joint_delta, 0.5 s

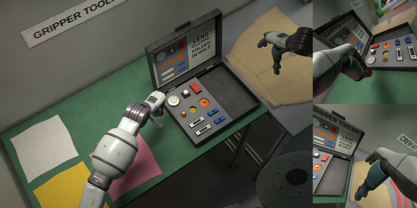R joints 144 52 -72 111 -100 97 -124, 705 -201 328, 0 0 -100, 100 0 0, 119, tips 21 -14 152, 30 130 154, 6 130 155. L joints 129 74 -83 117 92 -52 4, 708 274 127, 13 -11 -99, -75 64 -17, 0, tips 21 -44 153, 24 -73 155, 9 -55 78. Torso joints 284. Base. Camera -17 433 1490, 48 -10 -87, -27 -96 -4

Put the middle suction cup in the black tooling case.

R501500501499500501500500 L521408485580301451820499t501491498i501507498m500500500 T499 B500500500
